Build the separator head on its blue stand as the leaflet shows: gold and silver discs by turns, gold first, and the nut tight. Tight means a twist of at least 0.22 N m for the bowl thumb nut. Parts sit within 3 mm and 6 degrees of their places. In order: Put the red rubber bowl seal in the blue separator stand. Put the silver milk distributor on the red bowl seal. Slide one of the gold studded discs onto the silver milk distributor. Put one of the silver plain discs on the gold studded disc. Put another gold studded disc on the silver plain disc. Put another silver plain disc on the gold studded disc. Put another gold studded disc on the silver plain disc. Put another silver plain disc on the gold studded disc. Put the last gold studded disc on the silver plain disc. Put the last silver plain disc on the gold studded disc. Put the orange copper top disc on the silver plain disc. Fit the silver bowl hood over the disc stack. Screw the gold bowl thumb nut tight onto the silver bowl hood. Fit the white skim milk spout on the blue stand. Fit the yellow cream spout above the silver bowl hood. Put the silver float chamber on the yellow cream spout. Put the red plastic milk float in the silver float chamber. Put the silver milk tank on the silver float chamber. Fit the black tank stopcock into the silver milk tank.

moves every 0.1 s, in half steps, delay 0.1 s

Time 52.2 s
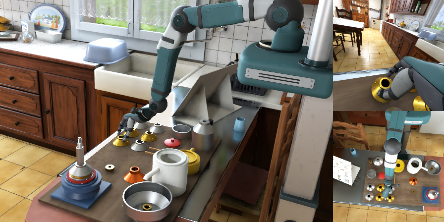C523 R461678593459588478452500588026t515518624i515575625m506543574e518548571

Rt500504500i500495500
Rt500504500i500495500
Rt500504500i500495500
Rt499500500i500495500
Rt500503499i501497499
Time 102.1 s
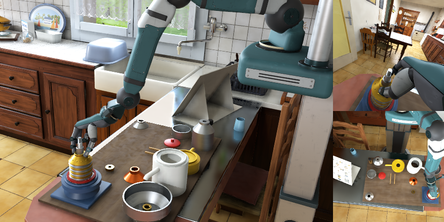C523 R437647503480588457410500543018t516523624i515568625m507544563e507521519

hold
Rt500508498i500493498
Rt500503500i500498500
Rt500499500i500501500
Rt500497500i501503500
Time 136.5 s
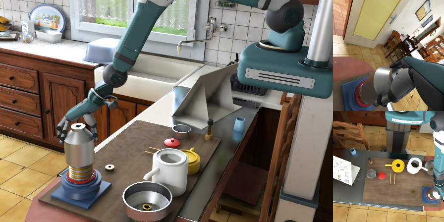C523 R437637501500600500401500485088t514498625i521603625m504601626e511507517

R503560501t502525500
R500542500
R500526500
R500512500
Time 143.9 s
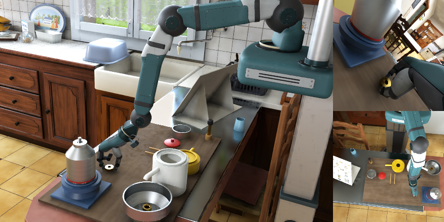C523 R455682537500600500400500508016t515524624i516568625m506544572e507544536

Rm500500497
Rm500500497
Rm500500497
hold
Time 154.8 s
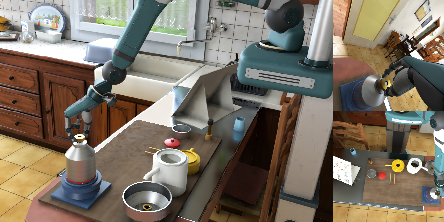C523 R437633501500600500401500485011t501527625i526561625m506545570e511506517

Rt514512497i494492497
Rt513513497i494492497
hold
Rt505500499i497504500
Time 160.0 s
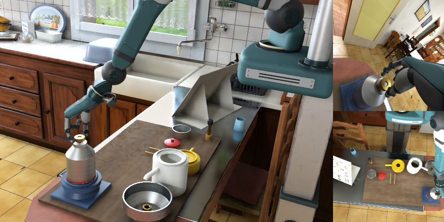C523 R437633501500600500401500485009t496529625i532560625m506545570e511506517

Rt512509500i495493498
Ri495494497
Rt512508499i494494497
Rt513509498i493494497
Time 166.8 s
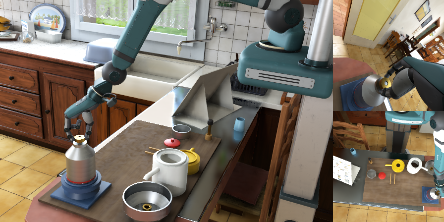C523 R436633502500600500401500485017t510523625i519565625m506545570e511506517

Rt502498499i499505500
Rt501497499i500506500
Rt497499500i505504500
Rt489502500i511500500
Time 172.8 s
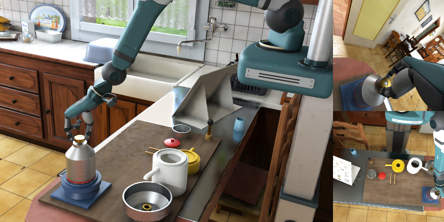C523 R436633502500600500401500485017t513523625i516566625m506545570e511506517

Rt498498500i503504500
Rt491501500i510501500
Rt484506500i515495500
Rt484509500i516492500
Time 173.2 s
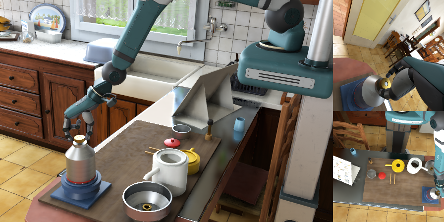C523 R436633501500600500401500485023t511520625i519571625m506545570e511506517

Rt490510500i509491500
Rt500511500i501490499
Rt508513499i494488497
Rt510514499i492488497
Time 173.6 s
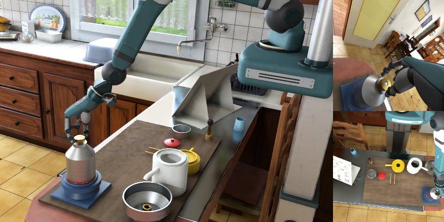C523 R437633501500600500401500485010t496528625i533562625m506545570e511506517

Rt511509500i495493498
R497500499i495494498
Rt512508499i494494497
Rt513509498i493495497
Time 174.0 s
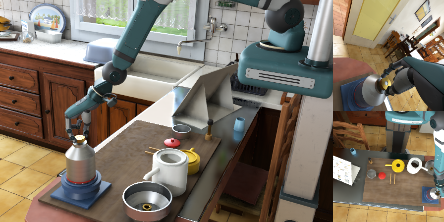C523 R437633501500600500401500485008t499529625i530559625m506545570e511506517

Rt514509498i492494497
Rt514511497i492494497
Rt513512497i493493497
Rt512514497i494491497
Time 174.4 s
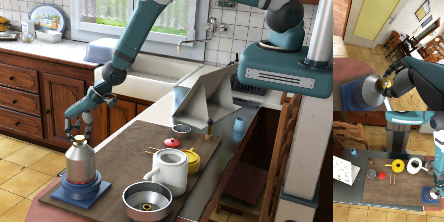C523 R437633501500600500401500485015t506524625i522564625m506545570e511506517

Ri497490497
Rt504500499i498503500
Rt502497499i500506500
Rt499497499i501506500
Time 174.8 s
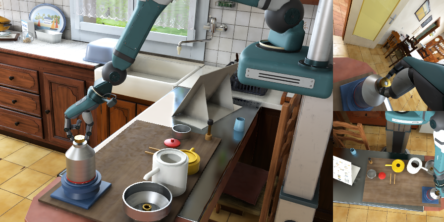C523 R437633502500600500401500485019t513522625i515567625m506545570e511506517

Rt494500500i507503500
Rt486504500i513498500
Rt483508500i516493500
Rt487510500i512491500
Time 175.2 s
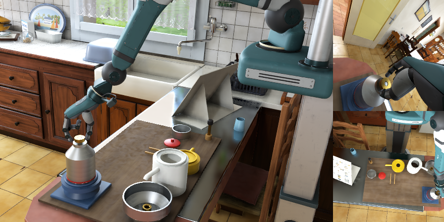C523 R436633501500600500401500485022t508520625i522571625m506545570e511506517

Rt496511500i504490500
Rt505512499i496489498
Rt510513499i493488497
Rt511509500i494492498
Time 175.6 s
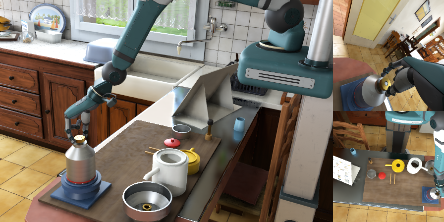C523 R437633501500600500401500485008t496529625i532559625m506545570e511506517

Rt511508500i495493498
Rt512508499i494494497
Rt513508499i494494497
Rt514509498i493494497
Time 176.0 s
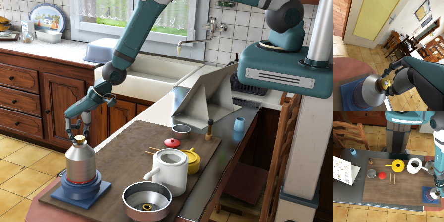C523 R437633502500600500401500485009t499528625i529560625m506545570e511506517

Rt514510498i492494497
Rt514511497i492493497
Rt513513497i493492497
Rt511514497
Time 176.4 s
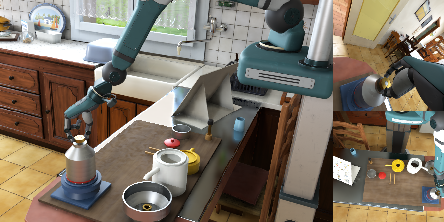C523 R437633501500600500401500485016t507524625i521565625m506545570e511506517

Rt505501499i497502500
Rt503498499i499505500
Rt501497499i499506500
Rt496499500i504504500
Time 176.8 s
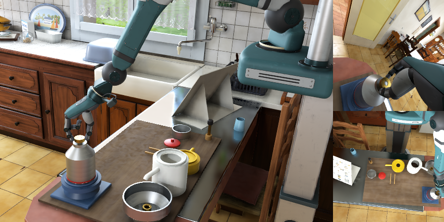C523 R437633501500600500401500485020t513521625i515568625m506545570e511506517

Rt489502500i511500500
Rt483507500i516494500
Rt485510500i515491500
Rt492510500i507491500
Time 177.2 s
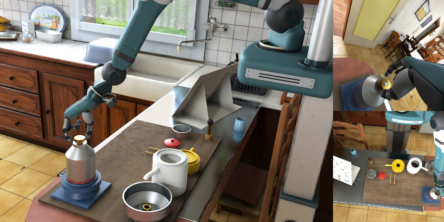C523 R436633501500600500401500485021t504521625i525570625m506545570e511506517

Rt502512500i499489499
Rt509513499i493488497
Rt512510500
hold
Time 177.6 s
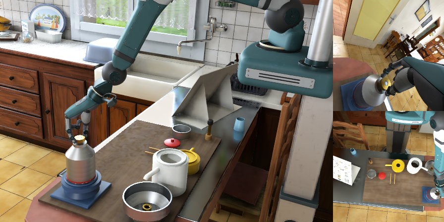C523 R437633502500600500401500485006t497530625i531558625m506545570e511506517

Ri495493498
Rt511508499i495494497
Ri494494497
Rt512509499
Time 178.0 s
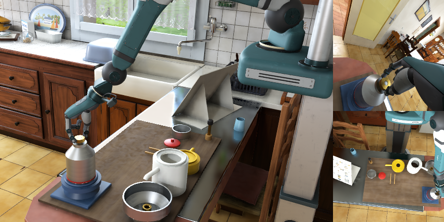C523 R437633502500600500401500485008t499529625i529559625m506545570e511506517

Ri495494497
Rt511510498i495493497
Rt511511498
Rt503501499i498503500
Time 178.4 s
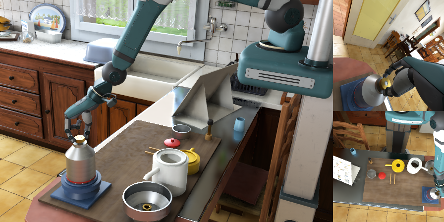C523 R437633501500600500401500485012t503526625i525562625m506545570e511506517

Rt501499499i501504500
Rt499498500i502506500
Rt499499500i503504500
Rt496501500i505501500
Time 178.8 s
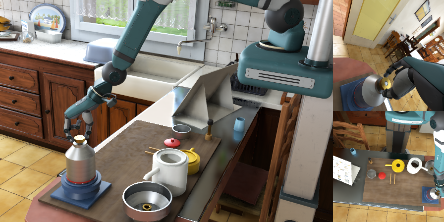C523 R437633501500600500401500485018t504523624i524567625m506545570e511506517

Rt493505500i507496500
Rt492507500i508494500
Rt495507500i504494500
Rt502509500i499492499
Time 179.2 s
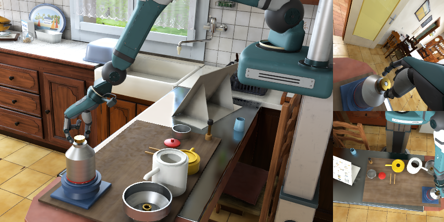C523 R436633501500600500401500485015t497525625i532566625m506545570e511506517

Rt508511500i494489498
Rt511513499i493488497
Rt512508500i495493498
hold
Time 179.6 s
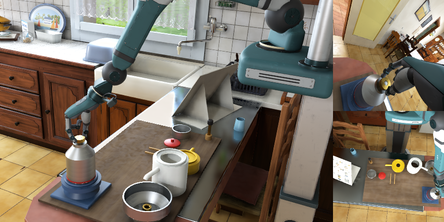C523 R437633502500600500401500485005t497531625i531558625m506545570e511506517

hold
Ri496494498
hold
Ri495494498
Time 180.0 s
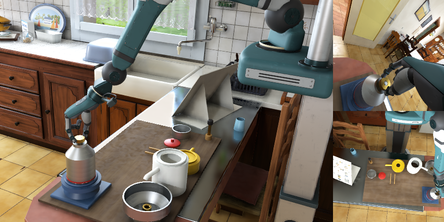C523 R437633502500600500401500485008t499529625i530559625m506545570e511506517

Rt510509500
Rt510509499
hold
Rt506511499i498493498
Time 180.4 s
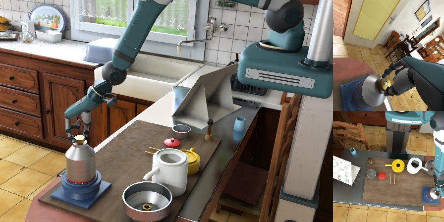C523 R437633501500600500401500485010t500528625i527560625m506545570e511506517

Rt501505500i501499499
Rt497500500i504505500
Rt499498500i503506500
Rt503496499i498508500
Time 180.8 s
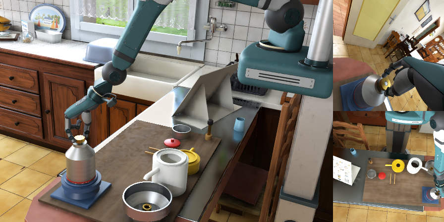C523 R437633501500600500401500485011t498527625i529561625m506545570e511506517

Rt510494500i491507500
Rt515494500i487506500
Rt499500500i501500500
Rt501501500i499501500m500500501
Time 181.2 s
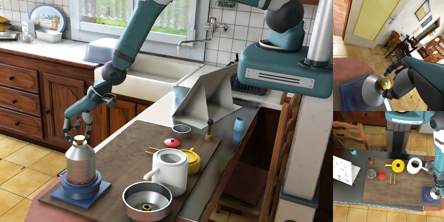C523 R436633501500600500401500485021t506521625i522570625m506545570e511506517

Rt506500499i496502500m500499504
Rt511499499
Rt509505500i493499500
Rt504501500i497497500
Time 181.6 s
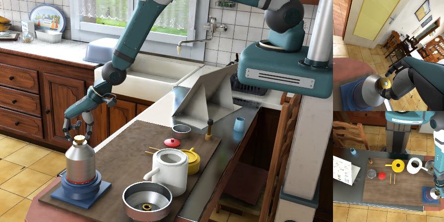C523 R436633501500600500401500485022t512521624i518572625m506544573e511506517

Rt501500500i498496500
Rt501499500i500495500
Ri500495500
Ri500495500
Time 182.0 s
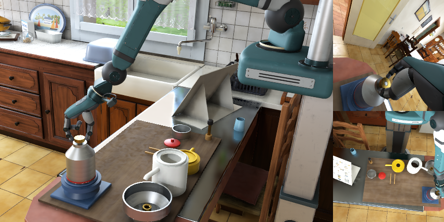C523 R436633501500600500401500485021t514520624i515569625m506544574e511506517

Ri500495500
Rt501505499i500497499
Rt501509499i501494498m500500498
Rt501513498i501490497m500500497
Rt501511498
R500500500t501511498i501489497m500500497
Ri502489497m500500497
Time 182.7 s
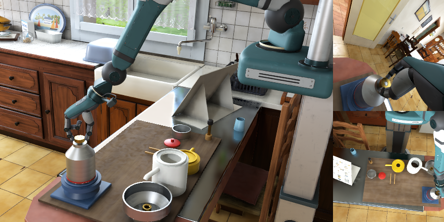C523 R436633501500600500401500485017t515522624i515565625m507544571e511506517

Rm500500497
hold
Rt501511498m500500497
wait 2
Rm500500497
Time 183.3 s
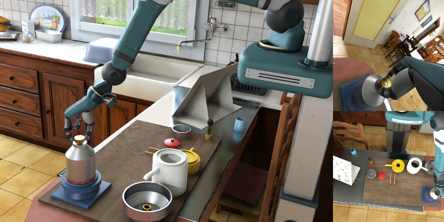C523 R436633501500600500401500485017t515522624i516565625m507544566e511506517

hold
hold
Rm500501498
hold
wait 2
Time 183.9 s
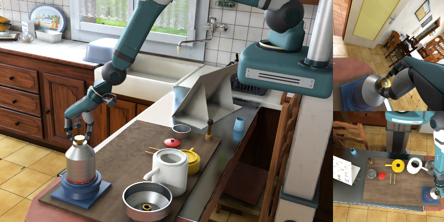C523 R436633501500600500401500485018t515522624i515565625m507545562e511506517

hold
Rt501509499i501492498m500500501
Rt500498500i500502500m500500502
Rt499495500i501505500m500500503
Rt494496500i505504500
Rt488500500i512500500m500500502
Rt484505500i515495500m500499502
Rt486508500i513493500
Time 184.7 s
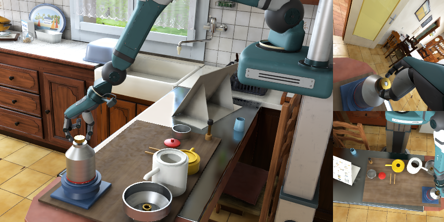C523 R436633501500600500401500485024t509518625i521569625m507545565e511506517

Rt494509500i505491499m500500502
Rt504512499i498489498
Rt509513499i493487497
Rt511509500m500500501
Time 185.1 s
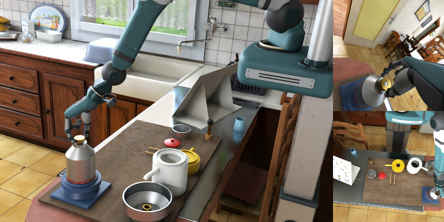C523 R437633501500600500401500485008t498528624i531558624m507544568e511507517

Ri494492498
Rt511507499i494493497
Rt512508499i493493497
Rt513508498i493493496
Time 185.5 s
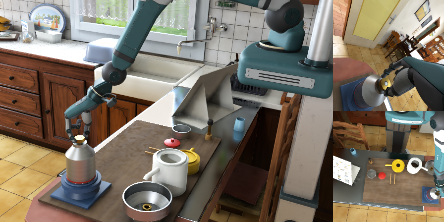C523 R436633501500600500401500485010t500527625i529559625m507544568e511506517

Rt513509498i492493497
Rt513511498i492492497m500500501
Rt512512497
Rt510513497i496490497
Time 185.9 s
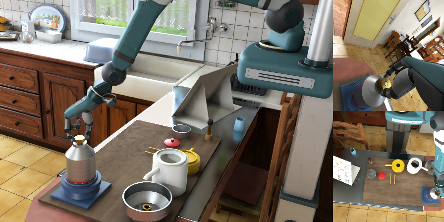C523 R436633501500600500401500485017t509522625i520563626m507544569e511507517

Rt505500499i497501500
Rt503497500i498504500
Rt501496500i499505500
Rt497497500i502503500
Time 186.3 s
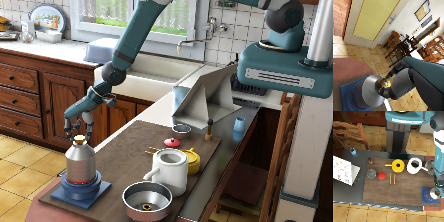C523 R436633501500600500401500485020t516521625i515566626m507544569e511507517

Rt490499500i509501500
Rt483504500i515496500
Rt483507500i517493500
Rt490509500i510492499
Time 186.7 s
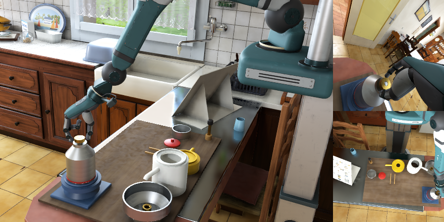C523 R436633501500600500401500485023t507518625i523569626m507544569e511506517

Rt499511499i501490498
Rt507513499i494488497
Rt509513499i493488497
Rt510508500i494492498
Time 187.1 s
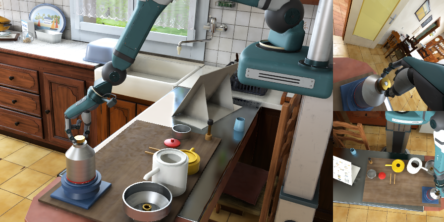C523 R437633501500600500401500485008t498528624i531558624m507544569e511506517

Rt511507500
Rt512507499i494493497
Rt512508499i493493497
Rt513509498i492493497
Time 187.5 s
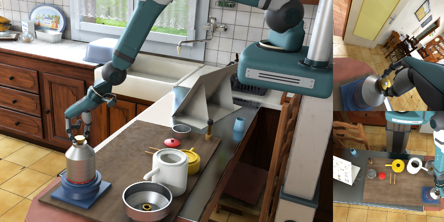C523 R436633501500600500401500485011t501526625i528559625m507544569e511506517

Rt513510498i492493497
Rt513511497i493492496
Rt512512497
Rt510513497i498489497
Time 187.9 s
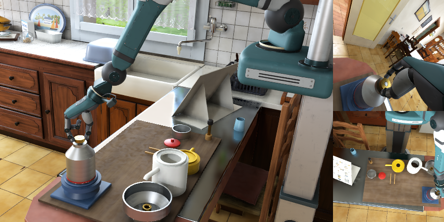C523 R436633501500600500401500485017t509522625i519564626m507544569e511507517

Rt504498500i498502500
Rt503495500i499505500
Rt500495500
Rt493498500i506502500
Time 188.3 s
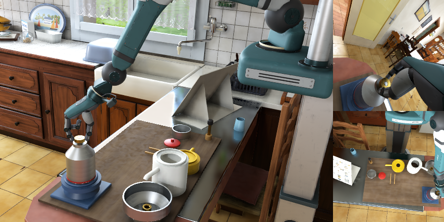C523 R436633501500600500401500485020t516520625i515567625m507544569e511507517

Rt486502500i513498500
Rt482507500i517494500
Rt487509500i513492500
Rt495510499i504491499
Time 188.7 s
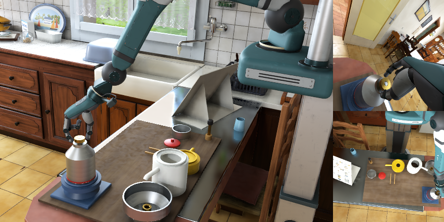C523 R436633501500600500401500485019t501521625i530566626m507544569e511506517

Rt504512499i496489498
Rt509513499i493487497
Rt510509500i494491498
Rt511508500
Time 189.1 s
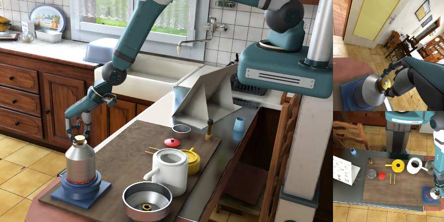C523 R437633501500600500401500485008t499528624i530558625m507544569e511507517

Rt511508499i494493497
Rt511508498i493494496
R500502500t512509498i492494496
Rt513510498i492493497
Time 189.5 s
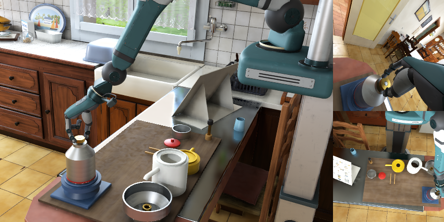C523 R436633501500600500401500485012t502525625i527559625m507544569e511506517

Rt513511498i493492497
Rt512512497i495491497
Rt510513497
Rt504500499i497502500
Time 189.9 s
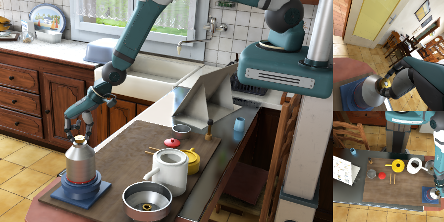C523 R436633501500600500401500485017t512522625i517564625m507544569e511507517

Rt502496500i498504500
Rt502496500i499505500
Rt497497500i503503500
Rt489500500i510500500
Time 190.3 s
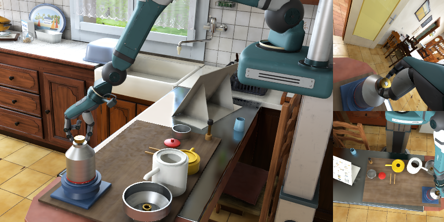C523 R437633501500600500401500485022t516519625i515568625m507544569e511507517

Rt483505500i516495500
Rt483508500i515493500
Rt491509500i508492500
Rt501511500i500490499
